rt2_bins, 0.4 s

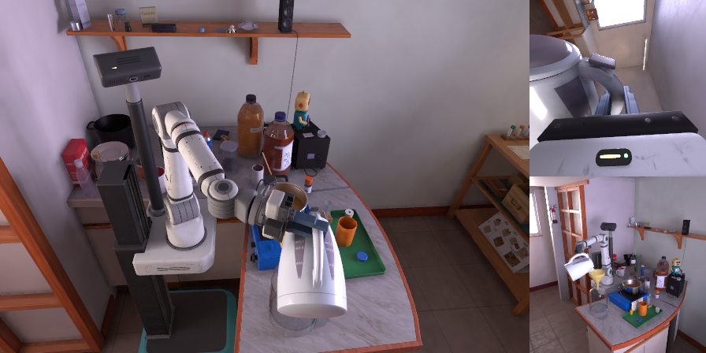R 447 -469 1502, 92 -39 -7, 5 -7 100, 21. Base. Camera 275 -935 2037, 8 77 -63, 100 -7 4

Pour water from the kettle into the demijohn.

0 128 128 128 128 128 128 255 128 128 128
